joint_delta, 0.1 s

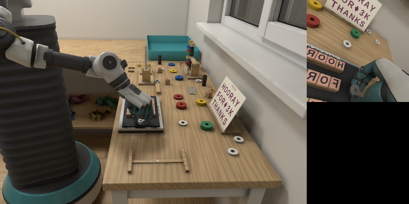R joints -15 50 87 22 -45 49, 367 -579 42, 0 -1 -100, 82 -58 0, 13, tips 11 32 123, 25 62 125, 4 59 124, -10 43 56, -22 42 51. Torso joints 417. Base. Camera 137 -1225 473, 35 81 -46, 92 -38 2

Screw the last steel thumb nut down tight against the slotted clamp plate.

R507493503482480526487t517534484i496482493m501487494r500500500l500500500 B500500500
